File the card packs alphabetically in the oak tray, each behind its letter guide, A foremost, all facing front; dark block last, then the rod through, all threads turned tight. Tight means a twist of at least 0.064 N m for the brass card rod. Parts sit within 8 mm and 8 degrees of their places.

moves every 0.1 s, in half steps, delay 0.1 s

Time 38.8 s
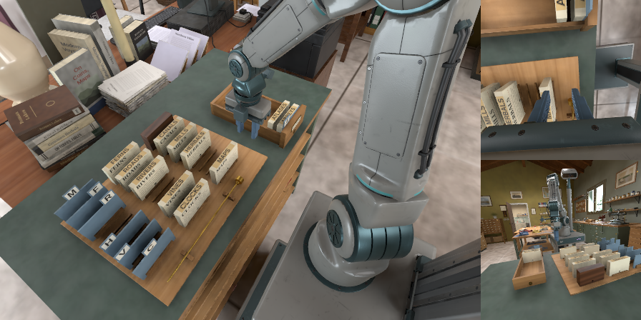C554 R506641376499600502585501448036e552523329

R433496412e483494478
R435496411
R434498414
R433498412
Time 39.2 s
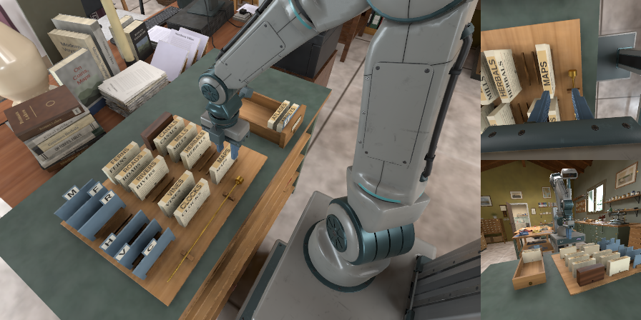C554 R492640357499600501585502448036e548522323

R432498411497498500500
R432498411
R433498412
R433498412
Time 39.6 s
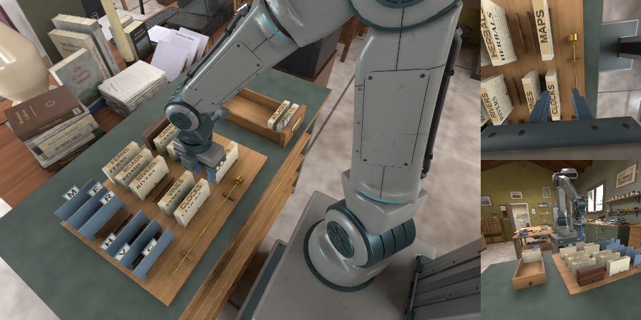C554 R479640338499600500586501448036e541522321

R433498412
R433498412500498500500
R433498412
R434498414
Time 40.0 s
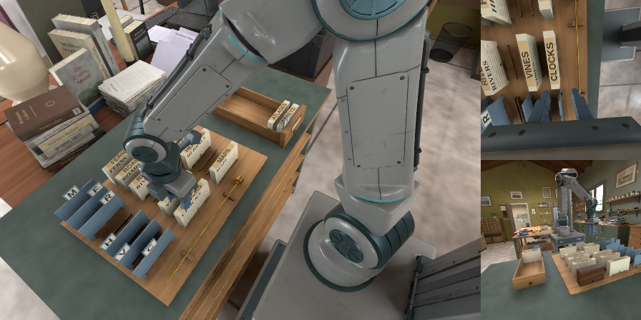C554 R465640320499600500586501449036e533524320

R437498417
R447498430
R461498449
R479498471
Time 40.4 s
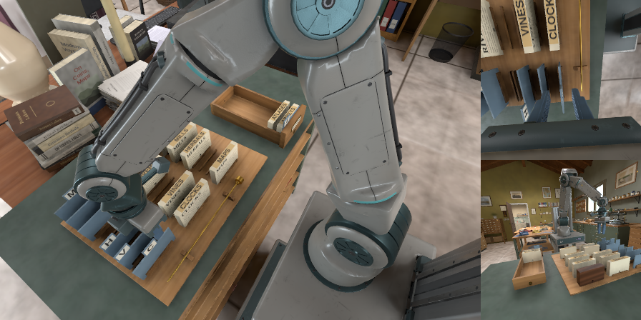C554 R453639303499600500586501449036e522528318

R492500488
R497500497
hold
hold
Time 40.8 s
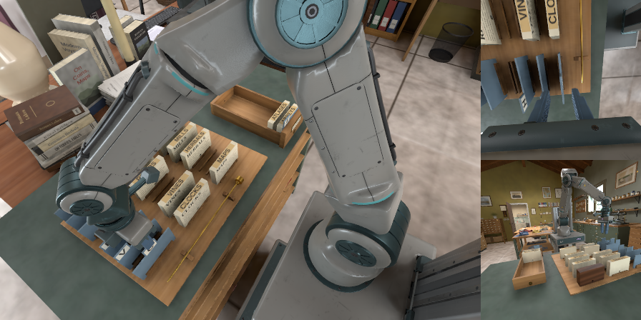C554 R450639299499600500586501449036e519529317

R503516500
R503534500501500501500
R501552499
R501556499501500501500
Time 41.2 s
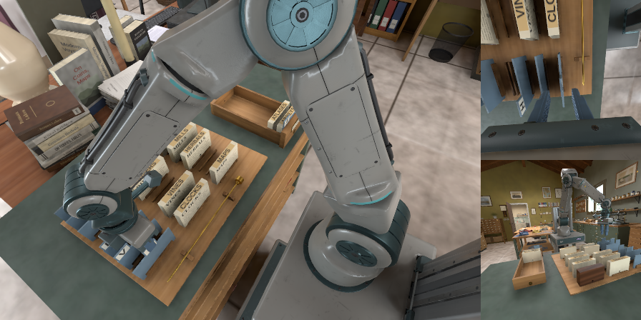C554 R450644299499600500586501449036e517530318

R501548499
R501534501
R501518499
hold
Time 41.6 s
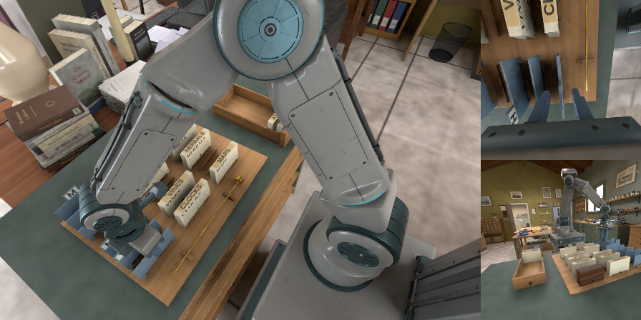C554 R450653298498600501586502449036e512533318

R500500500
hold
R499500501500500500464
R500500500
hold
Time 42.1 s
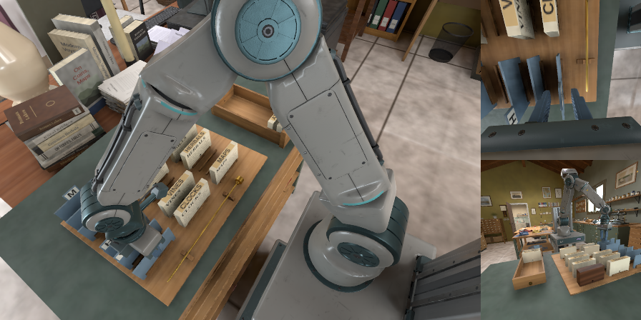C554 R450653298498600501586502449019e511534318

hold
R501488499
R504466499
R524450502
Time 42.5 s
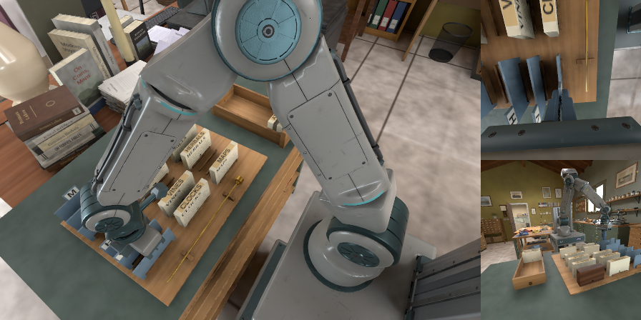C554 R450652298498600501586502449003e512533318

R555450512
R573462536
R572476567
R565488592500502497500
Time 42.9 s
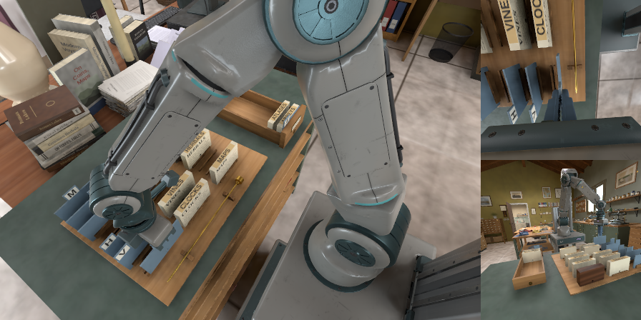C554 R459643301498600501586503449003e524526316

R562492600
R562492600
R562492600501500499500
R561492602504500499500
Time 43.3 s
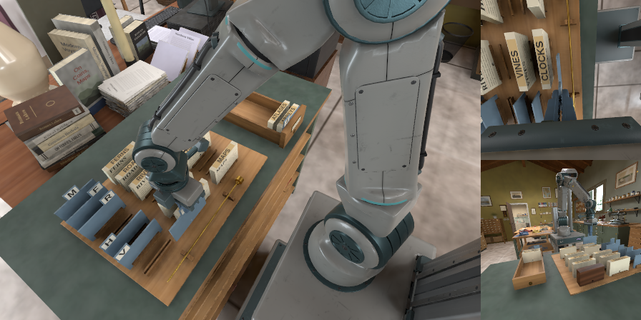C554 R472641321499600501586502448003e537522317

R561492602
R562492600
R562492600501502499500
R561492602e526502520
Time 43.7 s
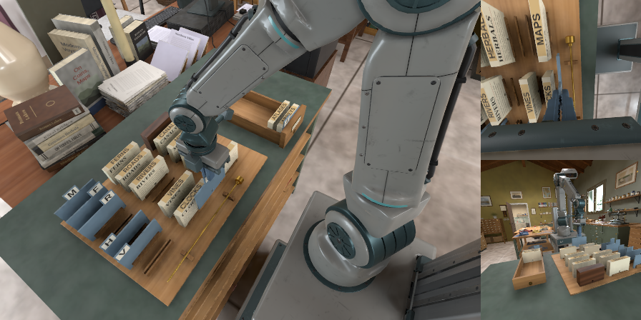C554 R484639342499600503586502448003e544521317

R561492602503500497500e526504525
R562492600503500497500
R561492599
R559492600501502499500
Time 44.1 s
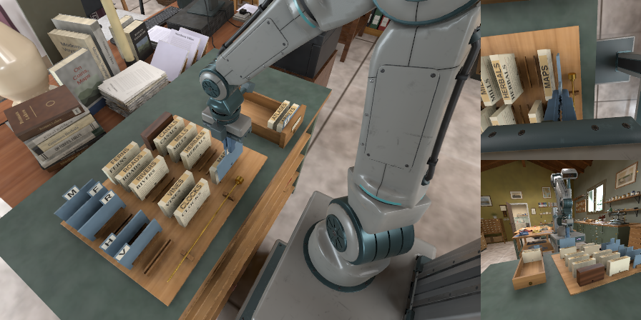C554 R497638364501600504585502448003e549521322

R561492602
R562492600503500497500
R562494600
R562496600503500497500
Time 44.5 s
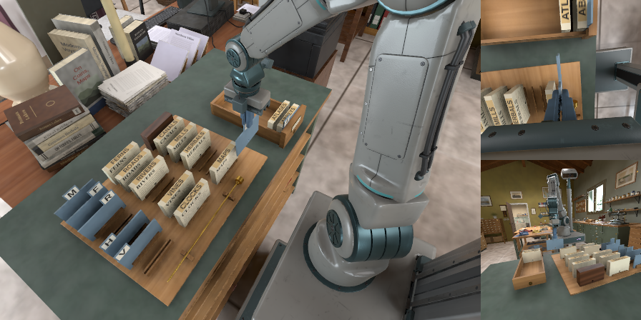C554 R509636385502600505585501448003e553523329

R562500600
R562504598504502499500
R562508592504502499500
R554508580504502496500
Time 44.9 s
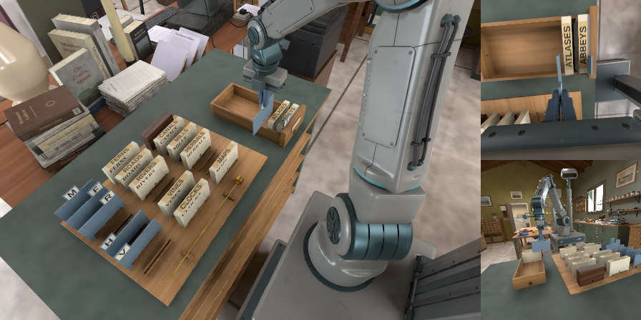C554 R522636405503600506585501447003e557527340

R540506558
R523504534
R509500513
R503500503
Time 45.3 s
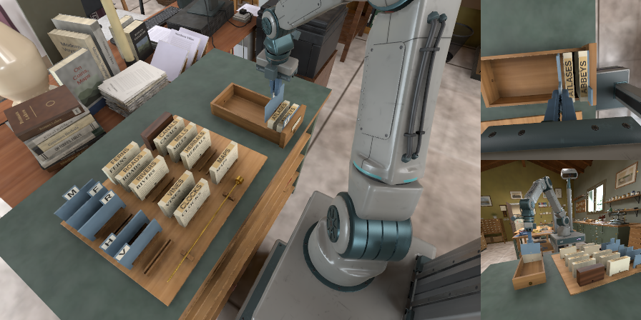C554 R530637418504600508584500446003e560531347

hold
hold
R499508496501500501500
R496518493
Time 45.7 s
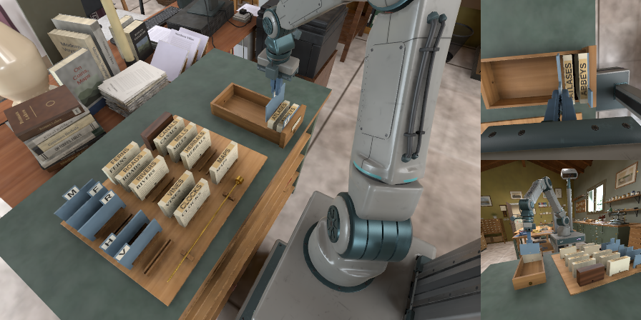C554 R531637419504600508584501446003e560532347

R496524493
R495526494
R499532499497500503500
R504538504493500504500
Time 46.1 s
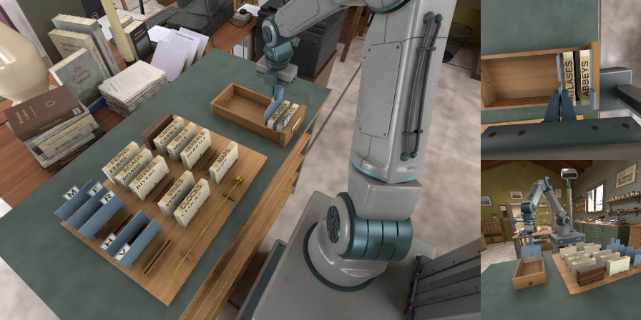C554 R530643418504600509585501447003e559532348

R508544506488500505500
R510544505487500504500
R513530499492500500500
R514514495
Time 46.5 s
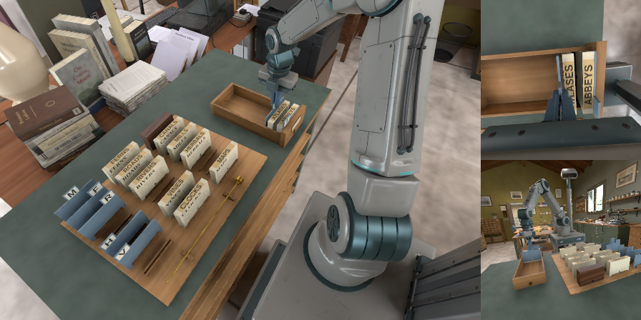C554 R532651419501600501584499446003e561537355

R516504488499500499500
R519500488
R515500492500500500500
R507500496503500503500
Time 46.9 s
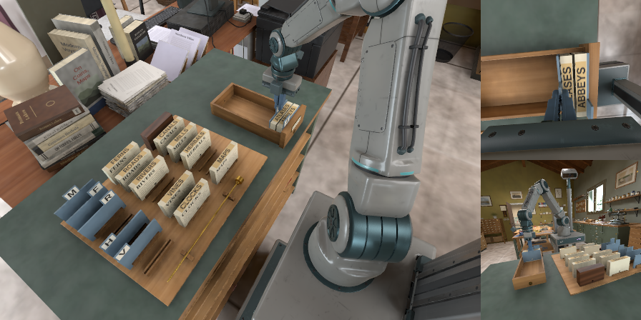C554 R535652417502600500584498446003e562538356

R503500497508500512500
R501500499512500519500
R501504499512500519500
R500506500511500515500
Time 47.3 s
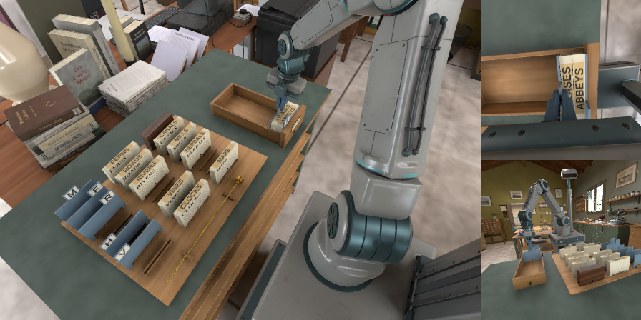C554 R536652416493600506584509447003e566536353

R497506500
R500502500
hold
hold
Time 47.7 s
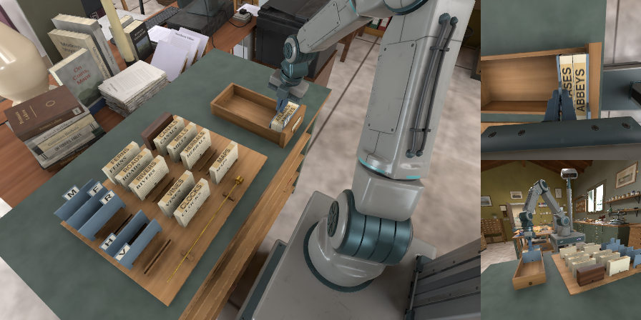C554 R536653416488599509584515447003e569536352

R500500500500500500519
hold
hold
hold
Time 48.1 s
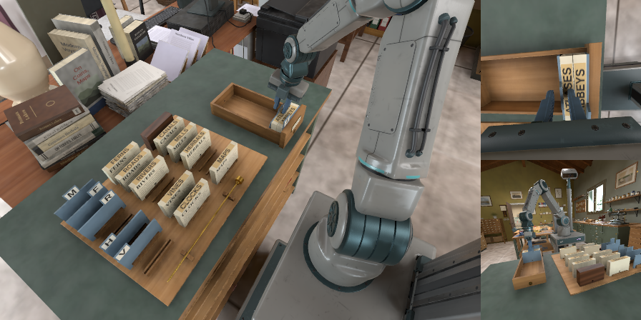C554 R535653417488599509584515447022e569536352

R500488500
R500464500
R482448495
R452446489499500499500
R420462484497498497500
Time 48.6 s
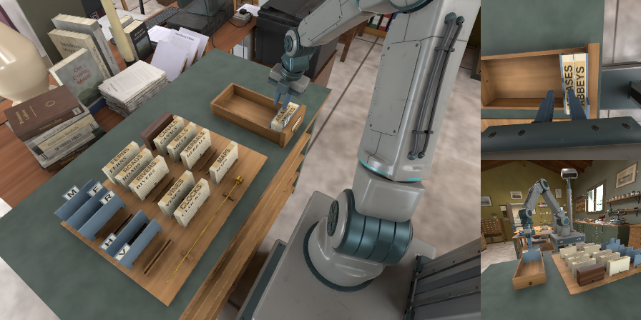C554 R535647416488599509584515447022e569533349

R398484480497498497500
R389498477497498497522
R386504477496498496500
R388504478496500496500
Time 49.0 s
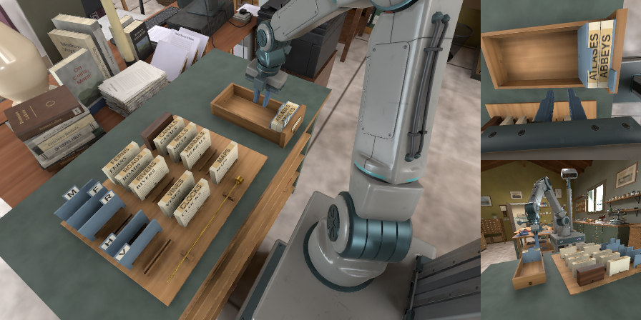C554 R515643412490599507584512448036e559532348

R388504478497500497500
R389504477497498497500
R388504475497498497500
R386504477496498496500
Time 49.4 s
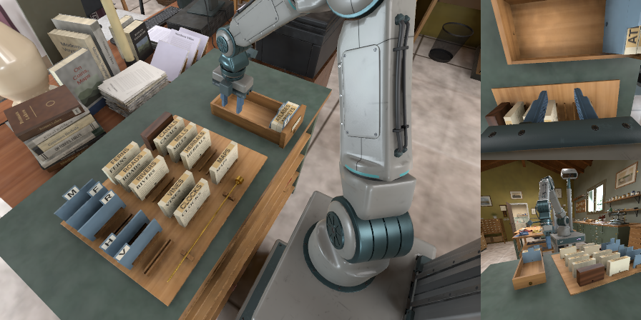C554 R492643407493600505585509448044e547536351

R386504477
R386504477497500497500
R389502477497500497500
R389502477499498496500
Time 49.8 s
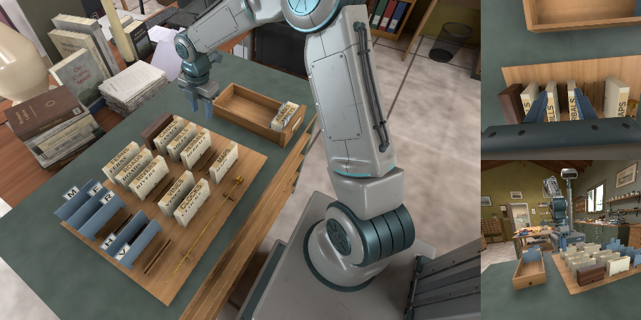C554 R469644401496600502586505448044e532542354

R393504478499498496500
R409504480497498497500
R433502486
R462500491
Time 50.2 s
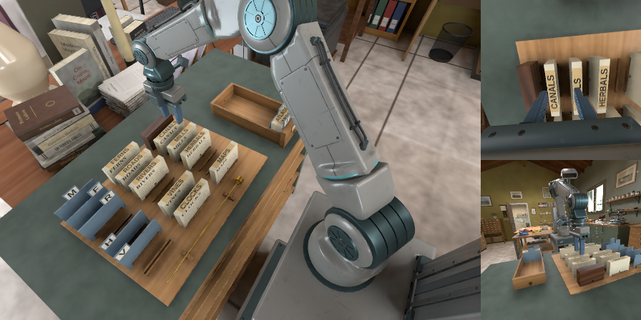C554 R448645396499600500586501449044e518551356

R483500496500500500500
hold
R501500501
hold
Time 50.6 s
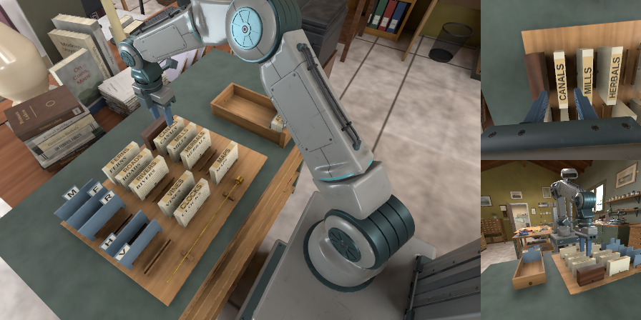C554 R442645395499600500586501449044e514554356

R501510501
R503530503
R504550504
R504560504
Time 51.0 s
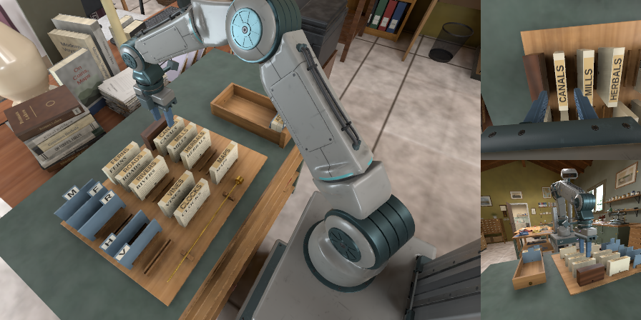C554 R443648396499600500586501449044e514554356

R503560503501502499500
R500550500e494522514
R499532499500500500500
R500514500
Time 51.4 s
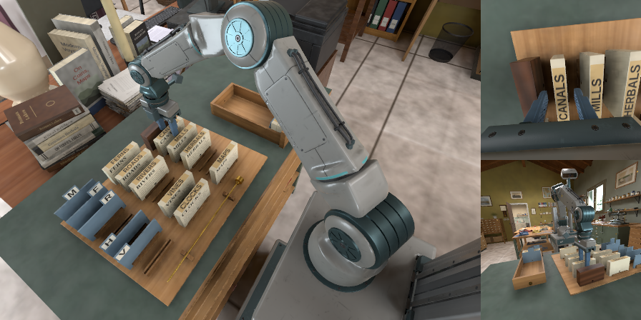C554 R443659396500600500586500449044e512559359

hold
hold
R500498500500500500460
R500500500500500500460
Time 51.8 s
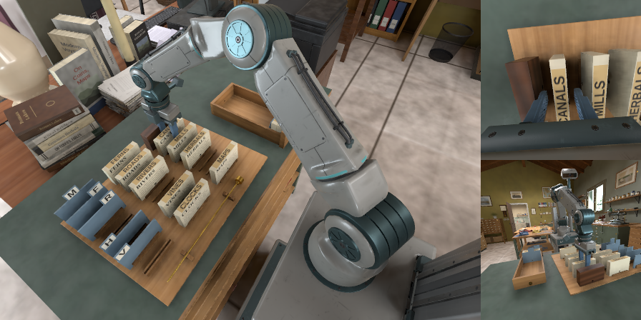C554 R443661396499600500586501449044e512560360

R500500500500500500473
hold
R500496500
R500478500
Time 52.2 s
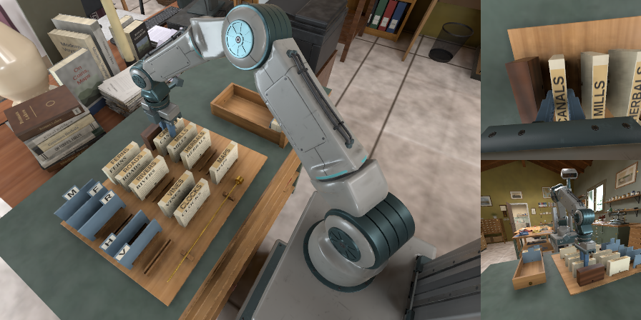C554 R443661396499600500586501449020e512560360

R500456500
R504426502
R510408505
R532408511501500499500
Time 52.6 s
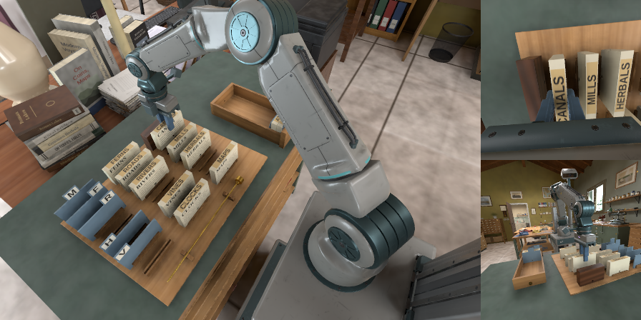C554 R444650396499600500586501449020e514557358

R559422517
R584444524504502499500
R596464528506502497500
R602476529504502496500
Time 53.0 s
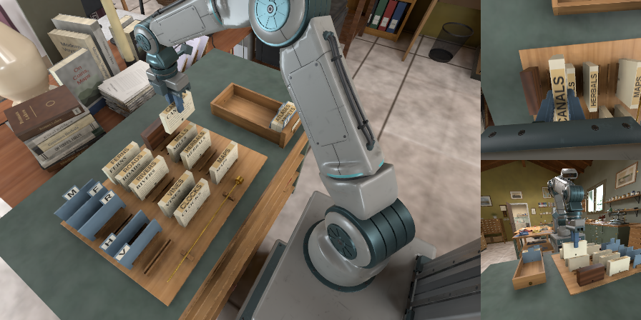C554 R457636400500600503586501448020e523546354

R603482530503502497500
R606488530503502497500
R606496530503502497500
R603508530503502497500
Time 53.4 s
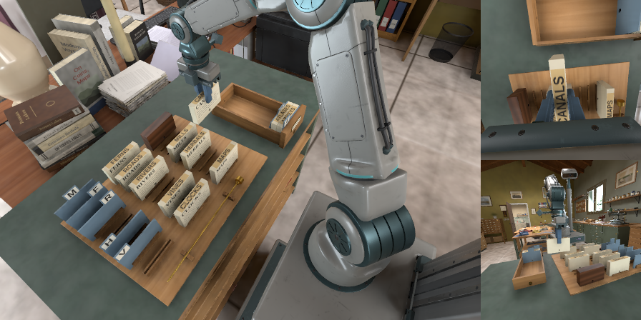C554 R478633407502600506585501447020e535538351

R602518529
R602524529501500499500
R602528529501500499500
R601528530
